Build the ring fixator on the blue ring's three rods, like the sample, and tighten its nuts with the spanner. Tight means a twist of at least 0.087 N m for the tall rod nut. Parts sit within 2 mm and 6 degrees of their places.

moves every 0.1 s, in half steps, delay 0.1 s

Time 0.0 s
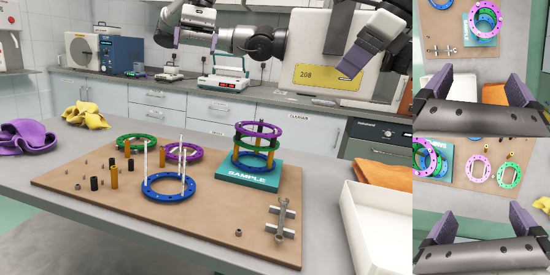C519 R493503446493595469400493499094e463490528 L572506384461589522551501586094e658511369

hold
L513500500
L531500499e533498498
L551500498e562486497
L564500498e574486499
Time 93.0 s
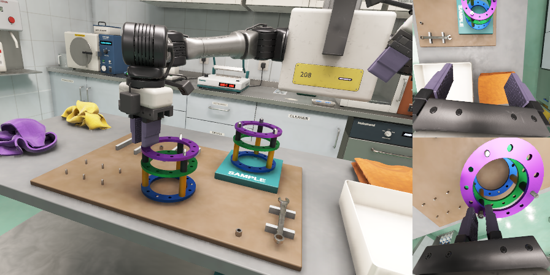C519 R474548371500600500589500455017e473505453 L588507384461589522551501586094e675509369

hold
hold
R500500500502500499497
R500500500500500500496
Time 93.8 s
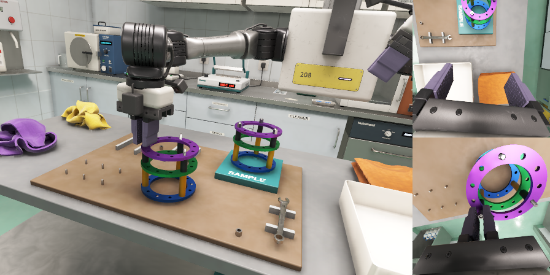C519 R474548371500600500591500459011e473505453 L588507384461589522551501586094e675509369

hold
hold
R500500500500524500500
R500500500500568500500
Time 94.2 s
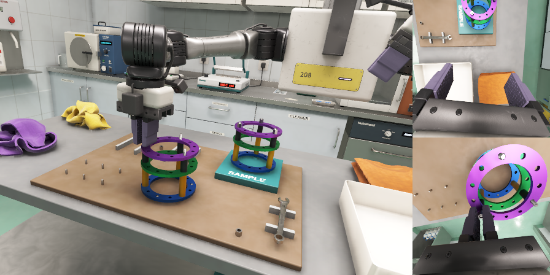C519 R474548371500600500588500453009e473505453 L588507384461589522551501586094e675509369

R500500500500598500500
R500500500500606500500
R500500500500608500500
R502500499500608500500
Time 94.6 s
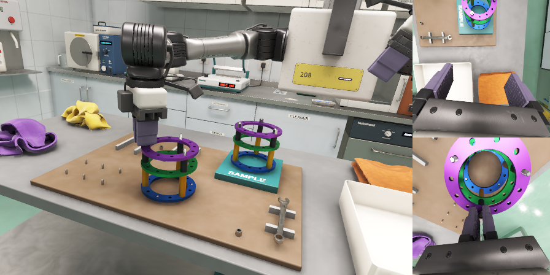C519 R474548371501600500532500405009e474506453 L588507384461589522551501586094e675509369

R502500499500608500500
R502500499500608500500
R500500500500608500500
R500500500500608500500
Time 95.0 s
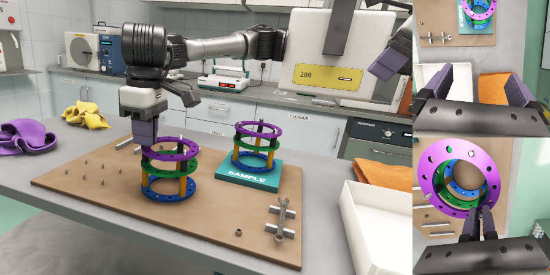C519 R474548372501600500454500411009e474507453 L588507384461589522551501586094e675509369

R502500499500608500500
R502500499500608500500
R502500499500608500500
R500500500500608500500
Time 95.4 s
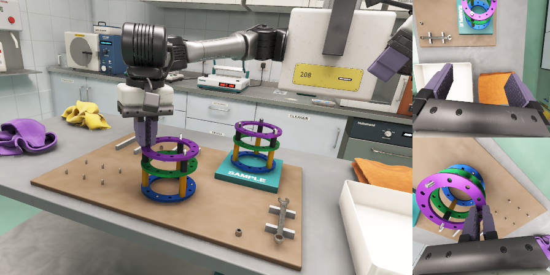C519 R474548372500600500404500472009e474509453 L588507384461589522551501586094e675509369

R500500500500608500500
R500500500500608500500
R501500497500608500500
R499500498500608500500
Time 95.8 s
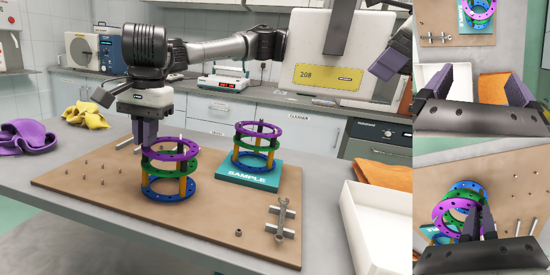C519 R474548372500600500413500549009e474510453 L588507384461589522551501586094e675509369

R500500500500608500500
R500500500500608500500
R499500498500608500500
R499500498500608500500
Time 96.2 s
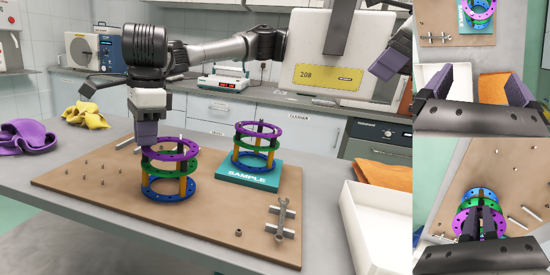C519 R474548371500600500475500597009e475512453 L588507384461589522551501586094e675509369

R500500500500608500500
R500500500500608500500e506516495
R500500500500608500500
R500500500500608500500
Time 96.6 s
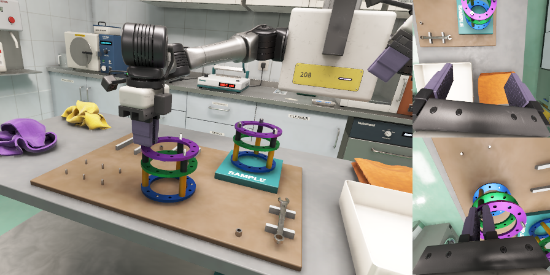C519 R474548371500600500553500585009e476515452 L588506384461589522551501586094e675509369

R500500500500584500508
R500500500502542499500
hold
R500500500500500500500
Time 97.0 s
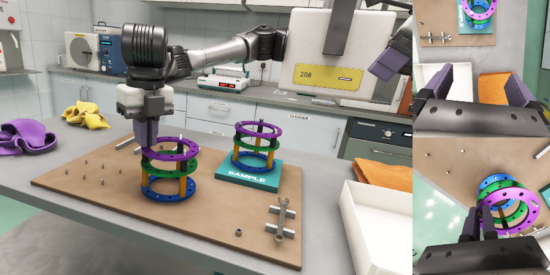C519 R474548371500600500581499558009e477516452 L588507384461589522551501586094e675509369

hold
hold
R500500500500476500500
R500500500500434500500
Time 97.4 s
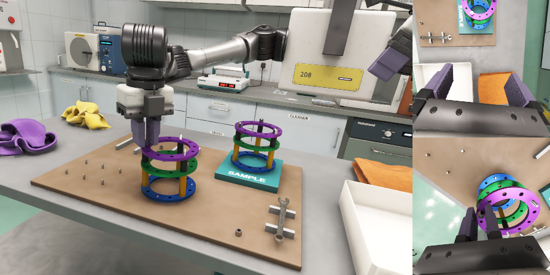C519 R474548371500600500577500564017e477516452 L588507384461589522551501586094e675509369

R500500500500402500500
R500500500500392500500
R500500500500392500500
R500500500499392498500
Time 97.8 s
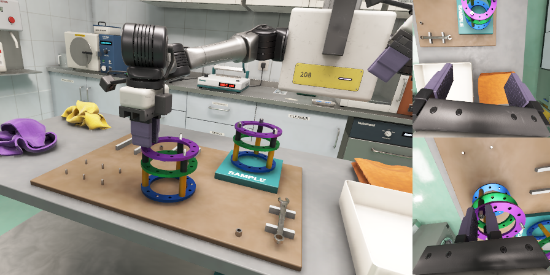C519 R474548371500600500512500599017e476514452 L588507384461589522551501586094e675509369

R500500500500392500500
R498500501500392500500
R500500500500392500500
R500500500500392500500
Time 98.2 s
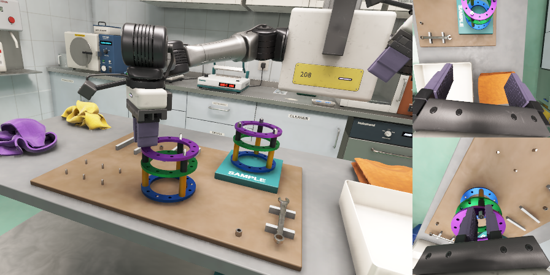C519 R474548371500600500436500577017e475512453 L588507384461589522551501586094e675509369

R500500500500392500500
R500500500500392500500
R500500500500392500500
R500498500500392500500
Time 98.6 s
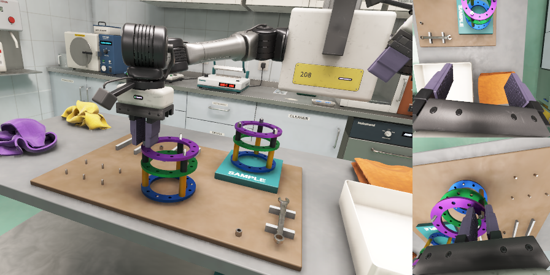C519 R474548371500600500400500508017e474510453 L588507384461589522551501586094e675509369

R500498500499392498500
R500500500502392499500
R500502500500392500500
R500500500500392500500
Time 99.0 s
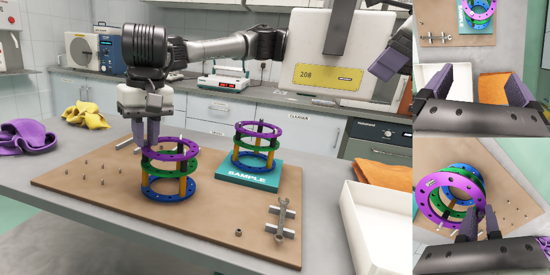C519 R474548371500600500426500433017e474508453 L588507384461589522551501586094e675509369

R500500500500392500500
R500498500500392500500
R500500500500392500500
R500500500500392500500
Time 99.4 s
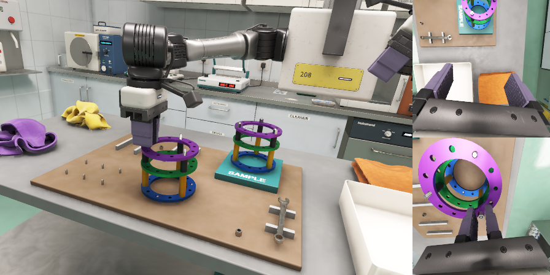C519 R474548371500600500496500400017e474507453 L588507384461589522551501586094e675509369

R500500500502392499500
R500500500502392499500
R500500500499392498500
R500500500499392498500
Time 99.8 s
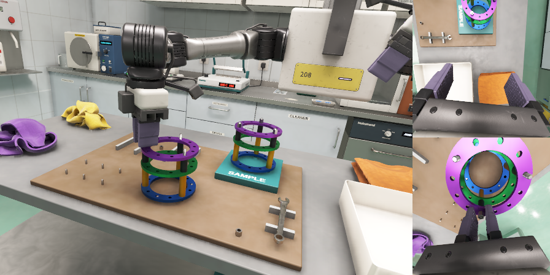C519 R474548371501600500570500428017e473506453 L588506384461589522551501586094e675509369

R500500500500416500500
R500500500500458500500
hold
R500500500
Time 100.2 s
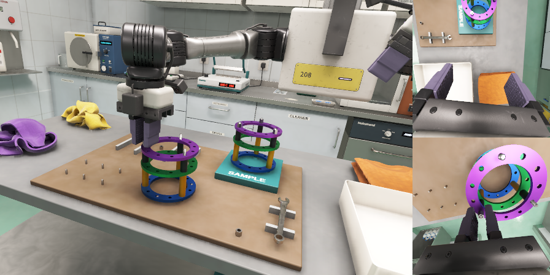C519 R474548372501600500592499460017e473505453 L588507384461589522551501586094e675509369

hold
R500500500500500500497
R500500500500500500496
hold
R500500500500500500497
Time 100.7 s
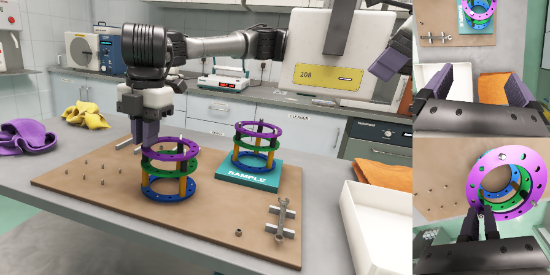C519 R474548371501600500591499460013e473505453 L588507384461589522551501586094e675509369

hold
R500500500500500500497
hold
hold
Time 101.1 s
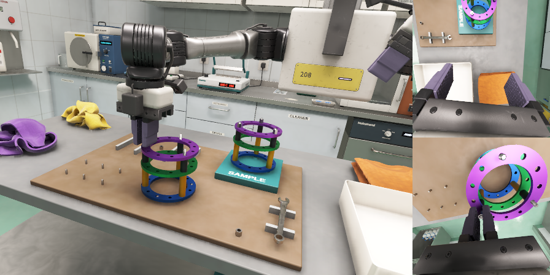C519 R474548371501600500592499460009e473505453 L588507384461589522551501586094e675509369

R500500500500524500500
R500500500500568500500
R500500500501598502500
R500500500501606502500
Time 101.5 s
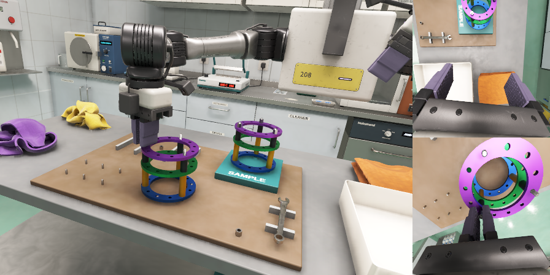C519 R474548371500600500567500425009e473506453 L588507384461589522551501586094e675509369

R500500500500608500500
R500500500500608500500
R500500500500608500500
R500500500500608500500
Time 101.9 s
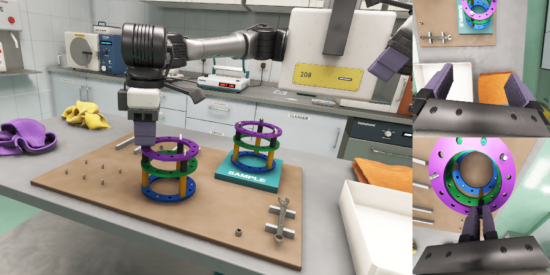C519 R474548371501600500493500400009e474507453 L588507384461589522551501586094e675509369

R500500500500608500500
R500500500500608500500
R500500500501608502500
R500500500501608502500
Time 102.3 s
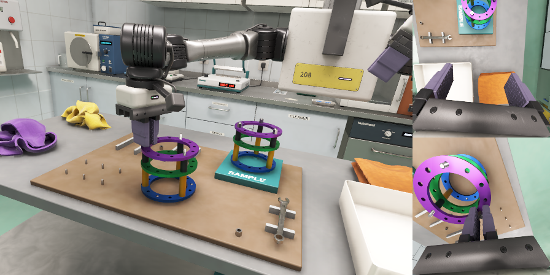C519 R474548372500600500423500436009e474508453 L588507384461589522551501586094e675509369

R502500499500608500500
R500500500500608500500
R500500500500608500500
R500500500500608500500
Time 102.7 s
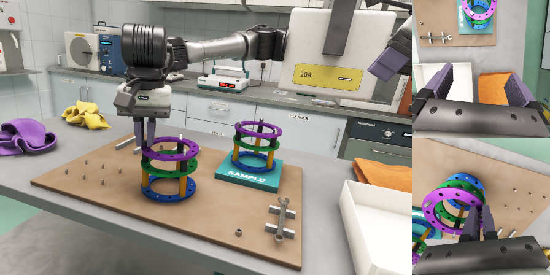C519 R474548372501600500401501511009e474510453 L588507384461589522551501586094e675509369

R500500500501608502500
R500500500501608502500
R500500500500608500500
R500500500500608500500
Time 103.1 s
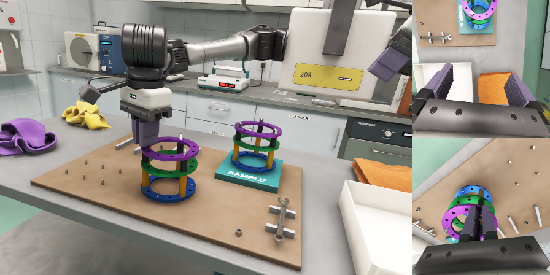C519 R474548372501600500439500579009e475511453 L588507384461589522551501586094e675509369

R500500500501610502500
R500500500501608502500
R500500500500608500500
R500500500500608500500e506518499
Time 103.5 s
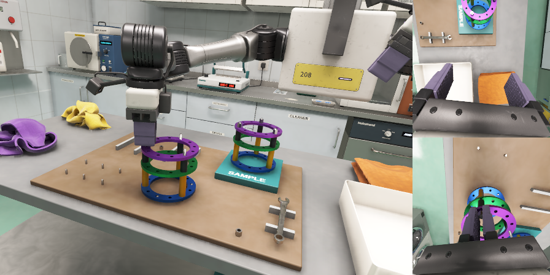C519 R474548371500600500515500599009e475513452 L588507384461589522551501586094e675509369

R500500500500608500500
R500500500500608500500
R500500500500584500508
R500500500500542500500
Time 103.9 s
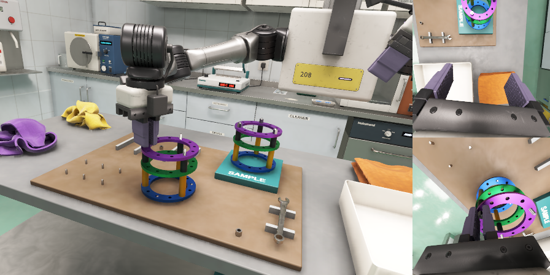C519 R474548372501600500578500563009e476516452 L588507384461589522551501586094e675509369

hold
hold
hold
hold
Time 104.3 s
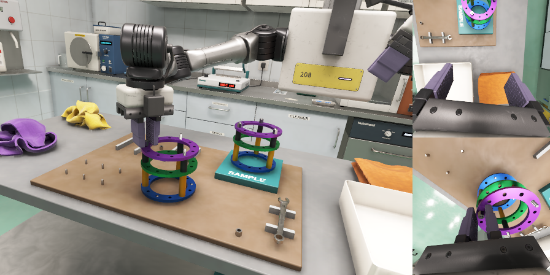C519 R474548372501600500581500559017e477516452 L588507384461589522551501586094e675509369

R500500500500476500500
R500500500500432500500
R500500500500402500500
R500500500500394500500
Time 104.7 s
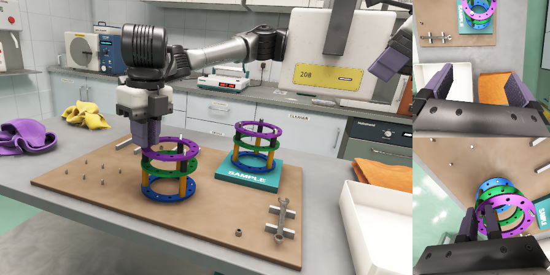C519 R474548371501600500550500587017e476515452 L588507384461589522551501586094e675509369

R500500500500392500500
R500500500500392500500
R500500500500392500500
R500500500500392500500
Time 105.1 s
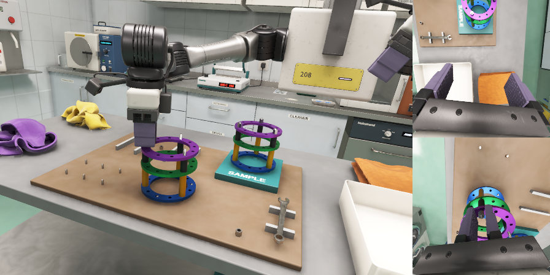C519 R474548371500600500472500596017e475513452 L588507384461589522551501586094e675509369

R500500500500392500500
R500500500500392500500
R500500500499392498500
R500500500499392498500
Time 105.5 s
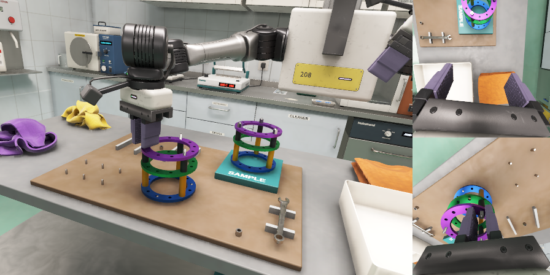C519 R475548371500600500411500546017e475511453 L588507384461589522551501586094e675509369

R500500500500392500500
R500500500500392500500
R499498498500392500500
R500500500500392500500
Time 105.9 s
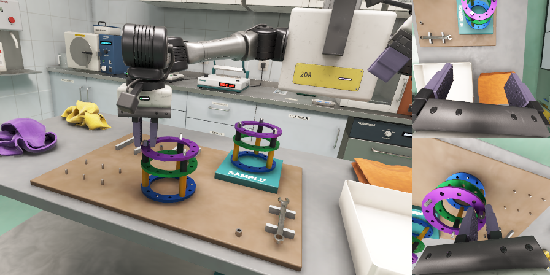C519 R474548371500600500405500468017e474509453 L588507384461589522551501586094e675509369

R500500500500392500500
R498500501500392500500
R500500500500392500500
R500500500499392498500
